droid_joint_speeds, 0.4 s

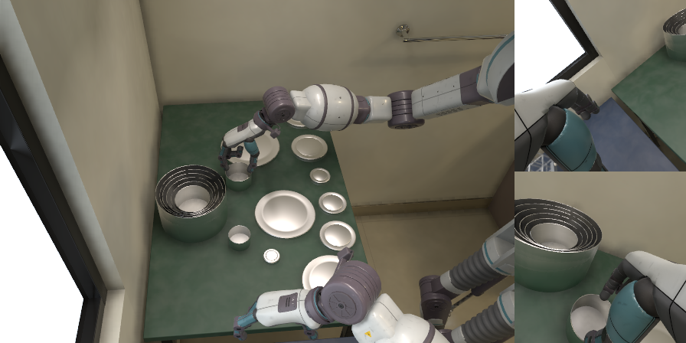R joints 40 34 -21 97 34 -69 26, 757 -274 72, 1 16 -99, 100 -1 1, 36, tips 22 20 153, 22 97 154, 8 55 84. L joints 32 52 -12 127 40 -86 35, 599 324 213, 1 -1 -100, -100 1 -1, 119, tips 21 14 152, 30 -130 154, 5 -130 155. Torso joints 525. Base. Camera 607 755 1141, 6 -69 -72, -100 -9 0

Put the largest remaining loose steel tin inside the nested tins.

[0.00, 0.00, 0.00, 0.00, 0.00, 0.00, 0.00, 0.83, 0.000, 0.012, -0.002, 0.001, -0.011, -0.002, 0.000, 0.000, -0.005, 0.00, 0.00, 0.00, 0.00, 0.00, 0.00, 0.00, 0.00, 0.000, 0.000, 0.000, 0.000, 0.000, 0.000, 0.000, 0.000, 0.000, 0.000, 0.000, 0.000, 0.000]
